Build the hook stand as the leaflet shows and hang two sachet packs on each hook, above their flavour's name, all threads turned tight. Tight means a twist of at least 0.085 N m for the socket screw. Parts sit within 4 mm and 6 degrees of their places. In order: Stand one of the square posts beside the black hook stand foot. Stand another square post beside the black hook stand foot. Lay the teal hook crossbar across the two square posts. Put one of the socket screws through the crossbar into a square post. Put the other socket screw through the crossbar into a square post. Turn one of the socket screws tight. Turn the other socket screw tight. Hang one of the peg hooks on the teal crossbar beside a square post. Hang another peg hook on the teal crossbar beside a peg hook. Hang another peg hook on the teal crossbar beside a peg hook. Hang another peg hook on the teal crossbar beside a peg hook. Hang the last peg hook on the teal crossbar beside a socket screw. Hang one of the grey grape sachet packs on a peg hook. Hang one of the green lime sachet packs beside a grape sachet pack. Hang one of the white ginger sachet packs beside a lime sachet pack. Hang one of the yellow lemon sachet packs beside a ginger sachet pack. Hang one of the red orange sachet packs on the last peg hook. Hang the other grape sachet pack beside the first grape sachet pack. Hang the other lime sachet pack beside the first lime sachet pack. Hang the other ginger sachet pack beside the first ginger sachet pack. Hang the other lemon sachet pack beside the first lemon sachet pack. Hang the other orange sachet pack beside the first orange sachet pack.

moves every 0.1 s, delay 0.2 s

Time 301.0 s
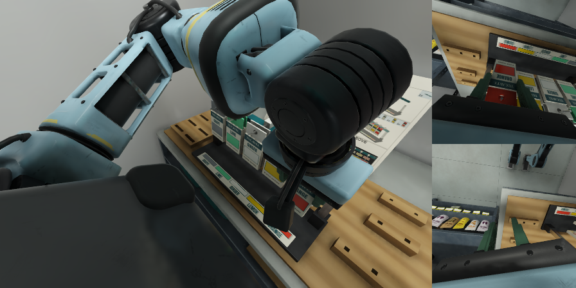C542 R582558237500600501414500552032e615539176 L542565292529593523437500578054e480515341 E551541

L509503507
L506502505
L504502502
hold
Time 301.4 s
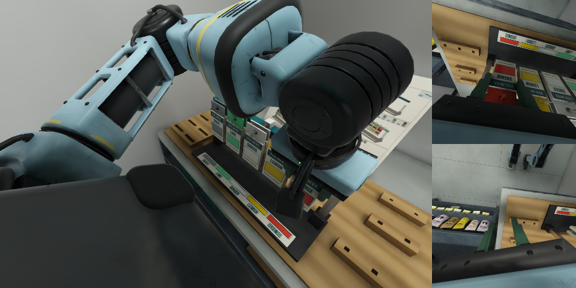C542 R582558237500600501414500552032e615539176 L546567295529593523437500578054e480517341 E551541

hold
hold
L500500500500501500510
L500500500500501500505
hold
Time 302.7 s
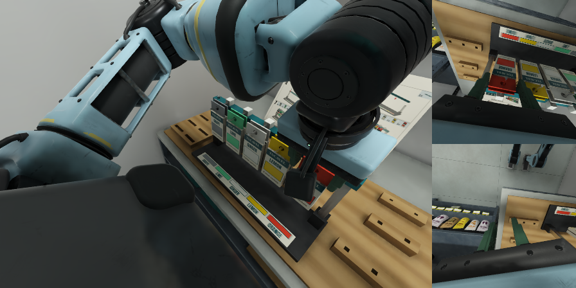C542 R582559237500600501414500552032e615539176 L547557295530593523438500578059e479513340 E551541

L470484512496494504500
L460496517495492505500
L457500519495492506500
L467501514496493505500
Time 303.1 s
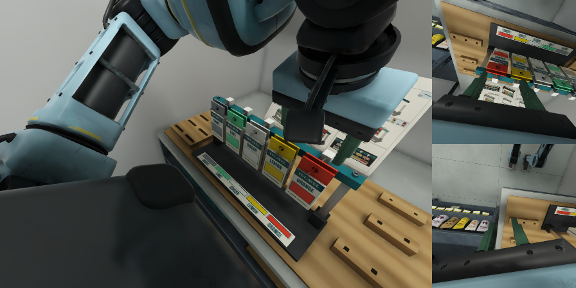C542 R582559237500600501414500552032e615539176 L539544298526594522434501575070e472508340 E551541

L484501506
hold
hold
hold
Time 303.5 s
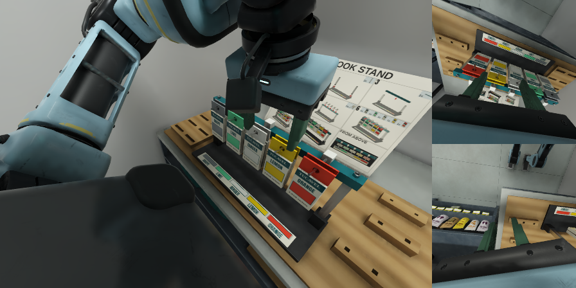C542 R582559237500600501414500552032e616539176 L526545304518597518427501569070e461511343 E551541

hold
hold
hold
hold
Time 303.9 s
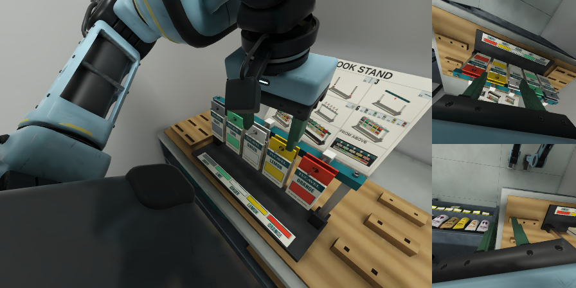C542 R582559237500600501414500552032e615539176 L526545304518597518427501569070e461511343 E551541

hold
hold
hold
hold
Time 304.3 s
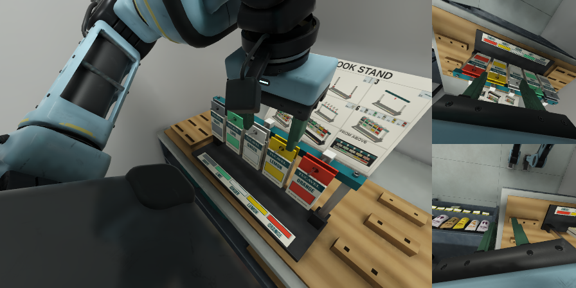C542 R582559237500600501414500552032e615539176 L526545304518597518427501569070e461511343 E551541

hold
hold
hold
hold
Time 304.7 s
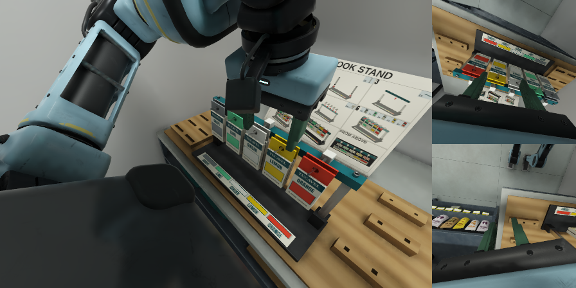C542 R582559237500600501414500552032e615539176 L526545304518597518427501569070e461511343 E551541

done
